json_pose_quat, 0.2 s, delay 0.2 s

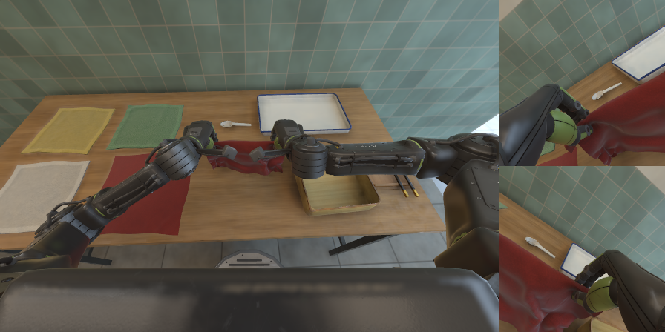R 467 -84 131, 35 9 -93, 93 3 36, 2, tips 15 35 125, 23 51 126, 4 52 125, -10 43 56, -22 42 51. L 464 115 129, 34 -8 -94, -94 -3 -34, 0, tips 16 -34 126, 26 -50 126, 5 -47 124, -10 -43 56, -22 -42 51. Base. Head 0 57. Camera 92 0 577, 54 0 -84, 0 -100 0
{"right": {"position": [0.467, -0.084, 0.131], "rotation": [0.097, 0.679, 0.711, 0.158], "gripper": 0.002, "thumb": [0.015, 0.035, 0.125], "index": [0.023, 0.051, 0.126], "middle": [0.004, 0.052, 0.125], "ring": [-0.010, 0.043, 0.056], "little": [-0.022, 0.042, 0.051]}, "left": {"position": [0.464, 0.115, 0.129], "rotation": [0.092, -0.701, 0.691, -0.153], "gripper": 0.000, "thumb": [0.016, -0.034, 0.126], "index": [0.026, -0.050, 0.126], "middle": [0.005, -0.047, 0.124], "ring": [-0.010, -0.043, 0.056], "little": [-0.022, -0.042, 0.051]}, "base": [0.000, 0.000, 0.000], "head": [-0.002, 0.999]}

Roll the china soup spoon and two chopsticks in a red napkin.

{"right": {"position": [0.513, -0.076, 0.129], "rotation": [0.073, 0.685, 0.712, 0.135], "gripper": 0.000, "thumb": [0.018, 0.060, 0.114], "index": [0.021, 0.040, 0.121], "middle": [0.005, 0.041, 0.119], "ring": [-0.011, 0.042, 0.056], "little": [-0.021, 0.042, 0.051]}, "left": {"position": [0.511, 0.123, 0.126], "rotation": [0.075, -0.703, 0.694, -0.133], "thumb": [0.018, -0.062, 0.115], "index": [0.020, -0.037, 0.120], "middle": [0.005, -0.039, 0.119], "ring": [-0.010, -0.042, 0.056], "little": [-0.021, -0.042, 0.051]}}
